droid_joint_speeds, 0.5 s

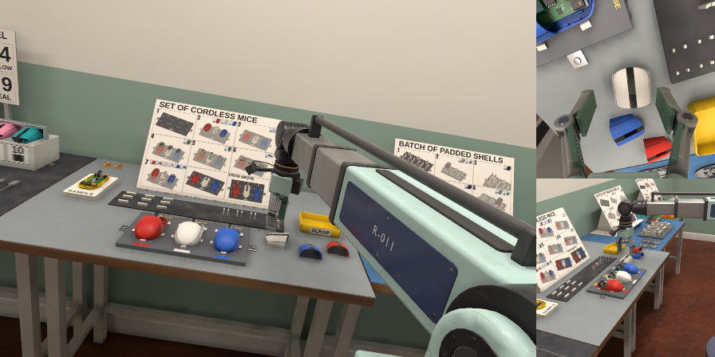R joints 75 89 113 112 0 -89 -57, 229 -661 863, 1 0 -100, -30 -95 0, 69. Torso joints 613. Camera 290 207 1275, -2 -94 -33, -99 -3 16

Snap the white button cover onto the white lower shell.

[0.02, -0.02, 0.001, 0.001, 0.00, 0.02, -0.07, 0.28, 0.000]
